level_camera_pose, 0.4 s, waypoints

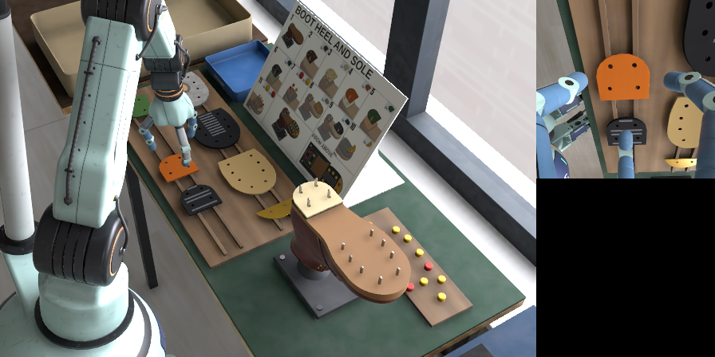R -200 1064 1134, 1 100 0, 100 -1 -5, 89, tips 0 -52 147, 46 26 147, -46 27 147. Base. Camera 1947, 0 72 70, 100 -1 0
R450766533501600500600499495089t500500500i500500500m500500500 B500500500

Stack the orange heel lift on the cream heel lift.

R449780534500600501600500495090
